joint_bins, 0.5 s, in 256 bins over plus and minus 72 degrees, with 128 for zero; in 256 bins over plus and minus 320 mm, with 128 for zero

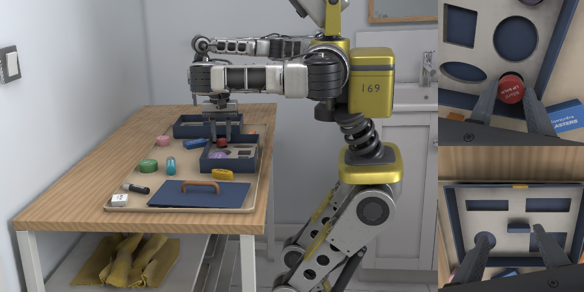R joints 83 54 -76 83 -96 98 -81, 500 -331 116, 0 0 -100, -94 -34 0, 59. L joints 89 -6 -98 79 -90 82 2, 386 -114 50, 0 0 -100, 99 11 0, 35. Torso joints 355. Base. Camera -18 1411 534, 25 -92 -31, -97 -25 -5

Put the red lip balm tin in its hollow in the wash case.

128 128 128 128 128 128 128 137 125 128 126 127 126 126 128 74 128 128 128 128
